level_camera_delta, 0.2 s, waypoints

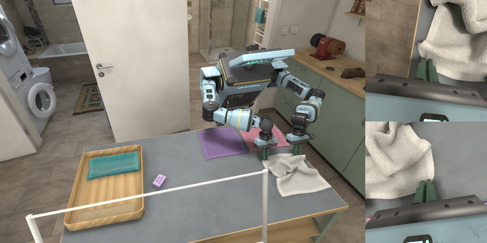R 426 893 824, 6 95 -31, -98 0 -20, 5. L 611 892 852, 6 95 -31, -98 0 -19, 5. Base. Camera 910, -3 60 80, 100 4 0

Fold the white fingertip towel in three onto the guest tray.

R502504500501500500502 L499506500501500500501 B500500500
